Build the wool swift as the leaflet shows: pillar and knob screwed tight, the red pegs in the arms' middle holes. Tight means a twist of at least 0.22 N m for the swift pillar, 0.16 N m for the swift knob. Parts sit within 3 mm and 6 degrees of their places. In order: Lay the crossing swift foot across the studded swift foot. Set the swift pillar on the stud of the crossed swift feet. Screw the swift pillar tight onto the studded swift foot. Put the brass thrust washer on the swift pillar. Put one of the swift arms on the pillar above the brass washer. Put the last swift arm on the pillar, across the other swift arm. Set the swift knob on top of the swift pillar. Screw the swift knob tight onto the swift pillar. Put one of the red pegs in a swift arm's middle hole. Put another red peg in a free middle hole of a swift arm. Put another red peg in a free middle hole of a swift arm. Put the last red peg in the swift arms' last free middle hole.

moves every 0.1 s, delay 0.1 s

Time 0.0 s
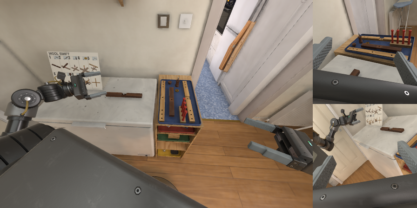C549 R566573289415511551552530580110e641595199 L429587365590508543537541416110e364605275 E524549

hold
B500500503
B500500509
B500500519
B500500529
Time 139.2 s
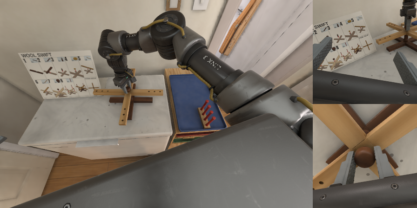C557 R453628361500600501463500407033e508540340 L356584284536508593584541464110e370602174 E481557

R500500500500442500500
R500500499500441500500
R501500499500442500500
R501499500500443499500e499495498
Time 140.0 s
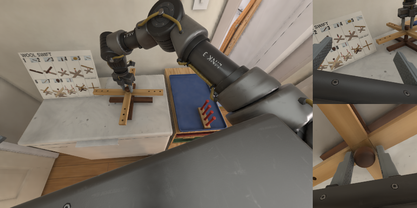C557 R454628361500600500597500477041e507533338 L356584284536508593584541464110e370602174 E481557

R500500500500442500500e500500500
R501500500500443500500e499501500
R501500500500443500500e499501500
R500500501500443500500e500500500
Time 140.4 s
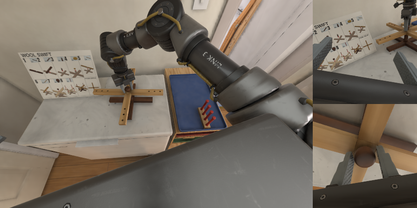C557 R454628361500600500581500559041e506533338 L356584284536508593584541464110e370602174 E481557

R500500500500442500500e500500500
R500500500500442500500e500500500
R500500500501442500500e501501501
R500500500501443500500e501501501
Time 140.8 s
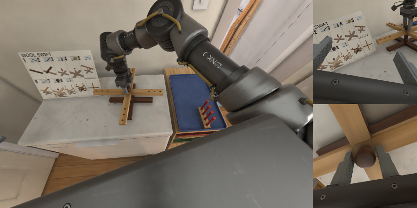C557 R454628361500600501508499600041e506532338 L356584284536508593584541464110e370602174 E481557

R501500500500443499500e500500500
R501499500500442499500e500500500
R500499500500442500500
R500500500500443500500
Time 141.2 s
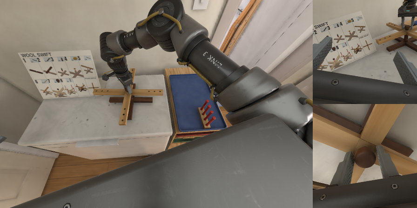C557 R454628361500600501430499571041e507533338 L356584284536508593584541464110e370602174 E481557

R500500500500447499500
R500500500500467499500
R500500500500487500500
hold
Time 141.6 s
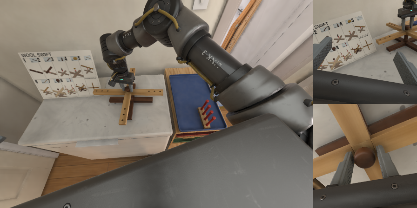C557 R454628361500600501402500517041e505528336 L356584284536508593584541464110e370602174 E481557

hold
R501500500
hold
R500500500500511500486
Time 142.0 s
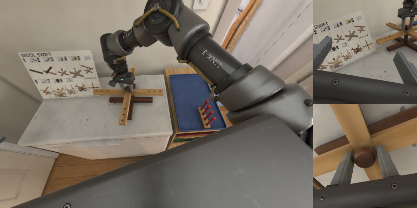C557 R454628361500600501401499517041e505528336 L356584284536508593584541464110e370602174 E481557

R500500500500528500500
R501500500500540500500
R501500500500544501500
R500500500500545501500
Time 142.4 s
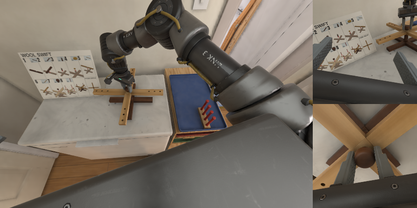C557 R454628361500600501418499557033e506531337 L356584284536508593584541464110e370602174 E481557

R500500500500544500492
R500500500500542500500
R500500500500537501500
R500500500500533501500
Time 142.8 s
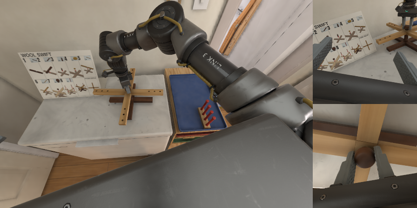C557 R454628361501600501468499595032e507535338 L356584284536508593584541464110e370602174 E481557

R500500500500532500500
R500501500500531500500
R500501500500531500500
R501501500500531501500e503503502
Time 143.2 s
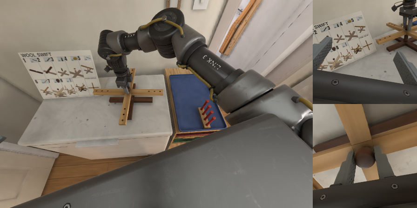C557 R454628361501600501515499599032e507539339 L356584284536508593584541464110e370602174 E481557

R501501500500532501500
R500502500500532500500e501501501
R500502500500532500500
R500502500500532500500e498502499
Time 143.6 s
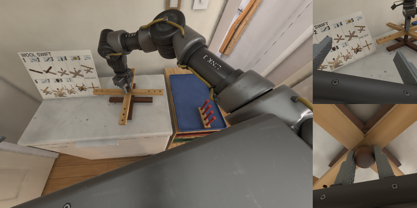C557 R454628361500600501558499581032e508539340 L356583284536508593584541464110e370602174 E481557

R500502500500532500500e501500501
R500503499500531500500
R500503499500531500500e501502501
R500503499499532500500
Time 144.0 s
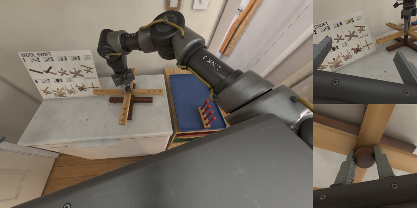C557 R454628361500600501589499546032e508540340 L356583284536508593584541464110e370602174 E481557

R500503499499533501500e501500501
R500503500500526500500
R500503500500512500500e499498499
R500503500500504500500
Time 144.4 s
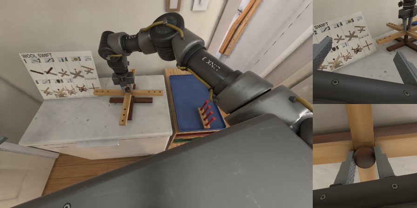C557 R453629361500600501600500508033e508541340 L356585284536508593584541464110e370603174 E481557

hold
hold
R500500501
hold
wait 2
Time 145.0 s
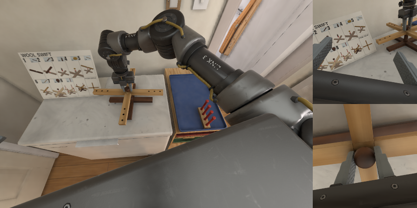C557 R454628361500600500600500507032e508539339 L356584284536508593584541464110e370602174 E481557

R500500500
hold
hold
hold
R500500500500500500514
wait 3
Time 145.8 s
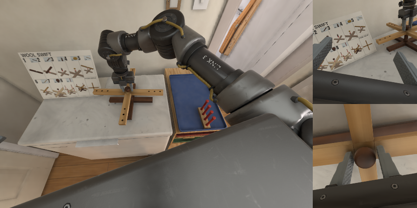C557 R454628361500600500600500507046e508539339 L356584284536508593584541464110e370602174 E481557

hold
hold
R501487500
R503475500
R514470503503501500500e519471506
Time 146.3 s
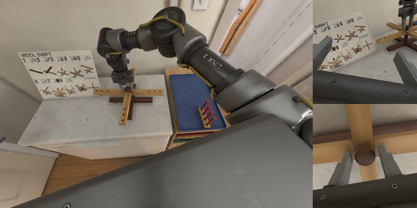C557 R454625361500600500600500507046e508538339 L356584284536508593584541464110e370602174 E481557

R528473506506502500500e534469512
R544481508508502501500e546473517
R553490510509503501500e553483518
R557494512511504500500
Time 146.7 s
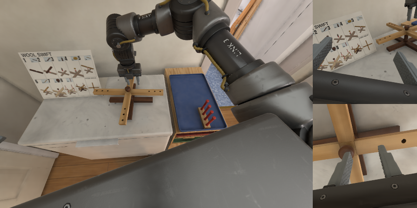C557 R468615364500599510600500504046e521526344 L356584284536508593584541464110e370602174 E481557

R557494512511504500500
R555494510511503500500
R556493510511503499500
R556493511511504499500e545489501
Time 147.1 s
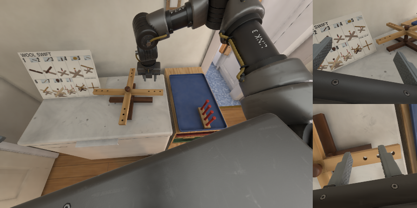C557 R492612368500596527600500499046e544522349 L356584284536508593584541464110e370602174 E481557

R556494511511504499500e540481496
R557494511511504499500e539483494
R556493511511504499500e542490494
R556493511511504499500e543496493
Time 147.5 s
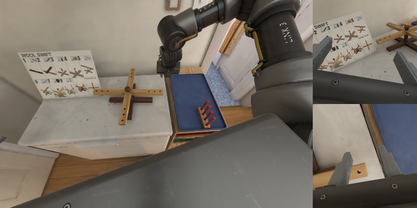C557 R516610373503590543600500493046e563516348 L356584284536508593584541464110e370602174 E481557

R557493511511504498500e544498492
R557493510511503498500e545501490
R557492511511503498500e547503488
R557493511511504498500e548507486
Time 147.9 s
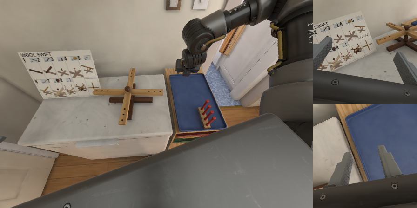C557 R540606377507582557599500488046e582515344 L356584284536508593584541464110e370602174 E481557

R556492510511504498500e547510483
R556493510511504498500e549513479
R554493510510504498500e553520475
R544493508508503499500e548521474
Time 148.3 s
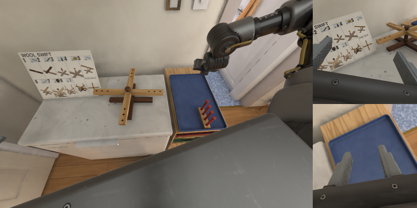C557 R565603382512572568598500482046e604519337 L356584284536508593584541464110e370602174 E481557

R534495505505502499500e536516477
R518497503503501499500
hold
hold
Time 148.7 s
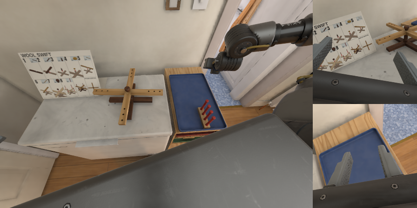C557 R576602384515567573598500480046e619526328 L356583284536508593584541464110e369602174 E481557

R499500500
B499500499
B494500491
B483500475
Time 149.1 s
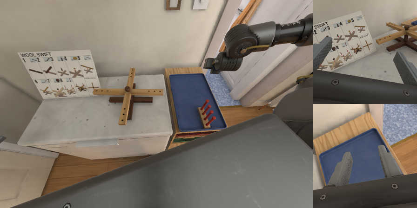C557 R576602384515567573598500480046e619526328 L356584283536508593584541464110e370602174 E481557

R502499498 L501499499 B472501458
R504498495 B463502446
R504498495 L504497497 B457502438
B455502437
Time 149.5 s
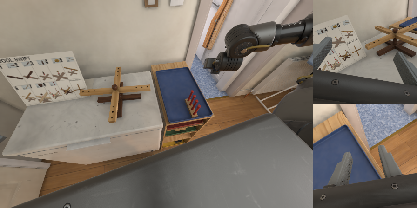C557 R577602384515567572598500480046e616526332 L356584284536508593584541464110e370602173 E481557

R499499500 B457502437
B462502444
B471501457
R498501502 L498501501 B481501473
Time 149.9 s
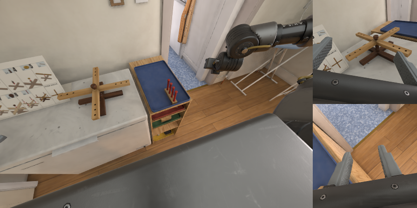C557 R577601384515567573598500480046e618526331 L356583284536508593584541464110e369602174 E481557

R497501503
R496501504 L497502502
hold
L499501500
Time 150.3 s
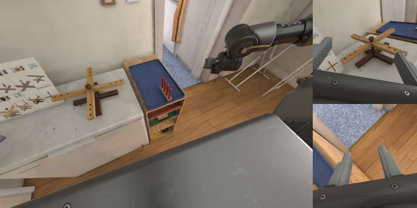C557 R576601384515567573598500480046e620526327 L356584283536508593584541464110e370602174 E481557

hold
hold
hold
hold
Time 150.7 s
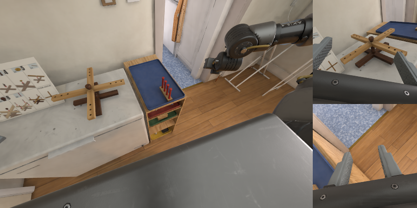C557 R576601384515567573598500480046e619526328 L356583284536508593584541464110e369602175 E481557

L512505507498501500460
L527509513497502499460
L540512518496503499460
L546515522494504499460
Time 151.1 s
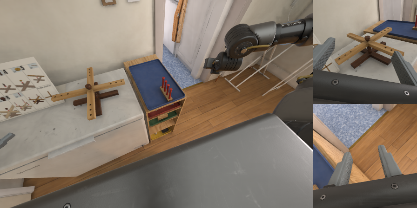C557 R576601384515567573598500480046e620526328 L364586287538511592584539461093e370604175 E481557

L548516523494504499460
L548516523494504499460
L549517523494504499468
L549517523494504499500
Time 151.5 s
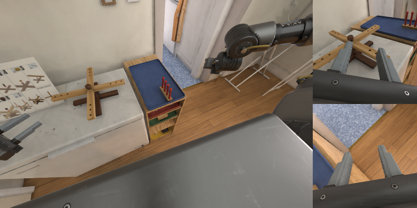C557 R576601384515567573598500480046e620526327 L384593297543518588582534453036e370608181 E481557

L548516522494504499500e498512531
L548516522494504500500e498513536
L548516523494504500500e500514540
L547516523494504500500e503515544
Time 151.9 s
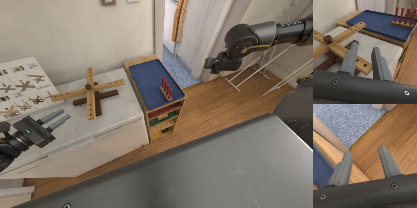C557 R576601384515567573598500480046e619526327 L405600307548525584579529446025e369613194 E481557

L548516523493505500500e507515547
L548516522493505500500e511516548
L548516523494504500500
L548517523494504500500
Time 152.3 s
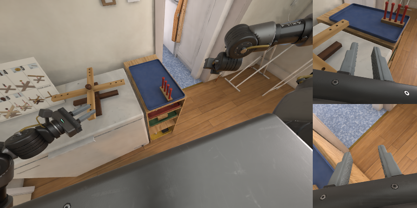C557 R576601384515567573598500480046e619526327 L426607317554533578575523438025e373620214 E481557

L548516523494504500500
L548516522493504500500
L548516522493504501500
L549517523494504501500
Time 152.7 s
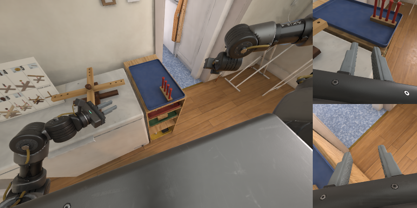C557 R576601384515567573598500480046e619526327 L447614327558539571571517432025e383626234 E481557

L548516522494504501500
L548516522494504501500e537505537
L547516522494504501500e539503534
L548516522494504501500e539501532
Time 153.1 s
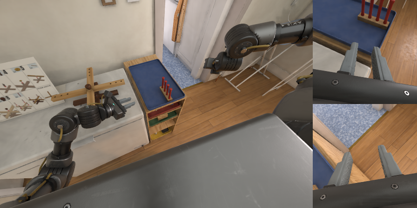C557 R576601384515567573598500480046e619526327 L468621336562546564567512427025e397629251 E481557

L547516522494504501500e537497530
L547516522494504501500e537495528
L547515523494504501500e537493527
L547516522494504501500e536491525
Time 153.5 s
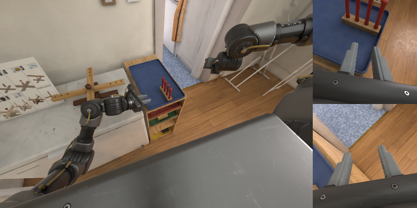C557 R576601384515567573598500480046e619526327 L489628346565552555562506422025e414628264 E481557

L546516522494503501500e535489524
L544516521495503501500e533488523
L535515517496502501500e526490517
L524512513498501501500e519492510
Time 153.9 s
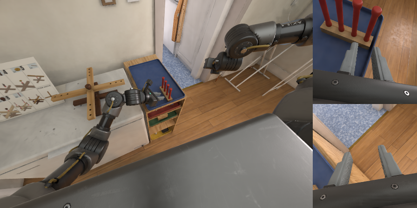C557 R576601384515567573598500480046e619526327 L508635355567558547557501418025e429623275 E481557

L511507508
L502502503
hold
hold
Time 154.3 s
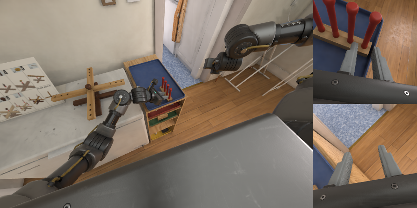C557 R576602384515567573598500480046e619526327 L513638358567559546557500417025e434621277 E481557

L507506505
L515511509e506495507
L518512510500500499500e503492510
L516512509e501490511
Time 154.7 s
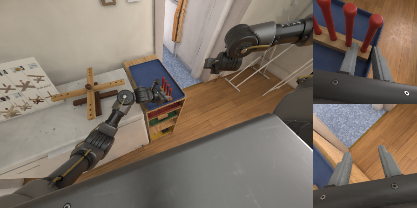C557 R576601384515567573598500480046e619526327 L517641360567559546557500418025e436620279 E481557

L512510508e500490511
L509509507500500500500e500491510
L505505504e499494507
hold
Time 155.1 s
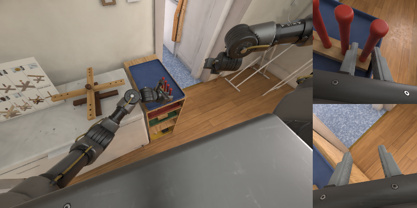C557 R576601384515567573598500480046e620526327 L522645364567559545557499418025e436616283 E481557

hold
hold
hold
L500500500500500500475
hold
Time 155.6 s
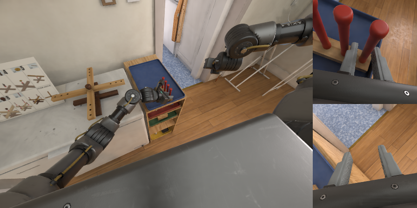C557 R576601384515567573598500480046e619526327 L522645364567559546557499418025e436615284 E481557

hold
hold
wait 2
L500490499
L498480499
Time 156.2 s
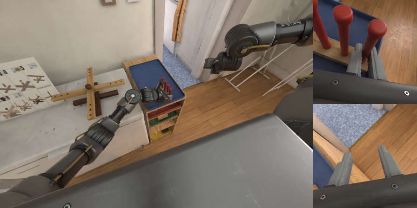C557 R576601384515567573598500480046e619526327 L522645364567559546557499418012e436615284 E481557

L491475499500498500500
L483474498500496500500
L469474497500494500500e482503496
L458474495500492500500e477505493
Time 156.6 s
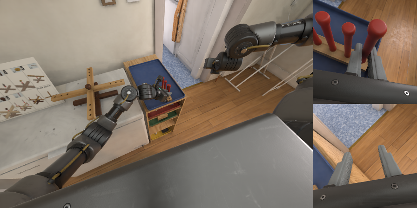C557 R576601384515567573598500480046e619526327 L519635363565559548559500419012e432614285 E481557

L453475494500490500500e474504493
L452475494500490500500e473501495
L450477496499490500500e473498497
L450480499499490500500
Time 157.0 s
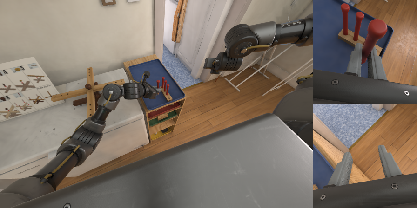C557 R576601384515567573598500480046e620526327 L500624361558558557570500428012e422616282 E481557

L448482502500489500500
L447485505500489500500
L447489507499490500500
L447493510499490500500e464487496
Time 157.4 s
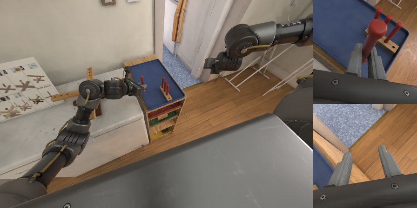C557 R576601384515567573598500480046e619526327 L477616362549558565580500440012e409614281 E481557

L446496513500489500500e464488493
L446498515500490500500e470492491
L446499516500490500500e477495491
L447499516500490501500
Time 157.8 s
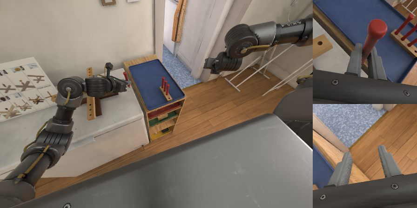C557 R576601384515567573598500480046e620526327 L454614367539559571588499453012e395609278 E481557

L447500515500490501500
L448500515501489500500
L447500517501489500500
L447501518500490500500
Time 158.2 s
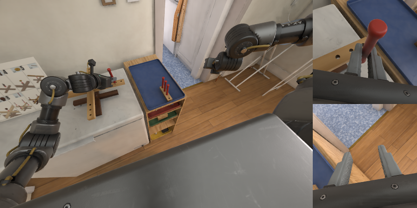C557 R576601384515567573598500480046e619526327 L432614374527559576594499467012e386606275 E481557

L449500521500490500500e491492499
L450499523500489500500
L453500526500489500500
L454500529500489501500
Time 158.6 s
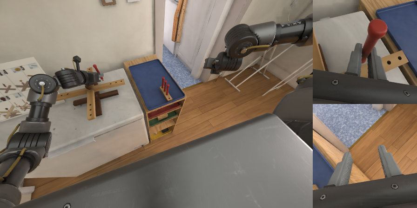C557 R576601384515567573598500480046e620526327 L410614383516559579598499481012e381603274 E481557

L456499531501490501500
L457499534501490500500
L459501535500490500500
L462502533500490501500
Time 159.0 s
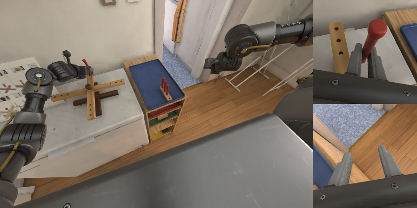C557 R576602384515567573598500480046e620526327 L390614396504559581600499496012e380595280 E481557

L471507525500492501500
L483512515500495500500
L492509507
L499503502501499501500
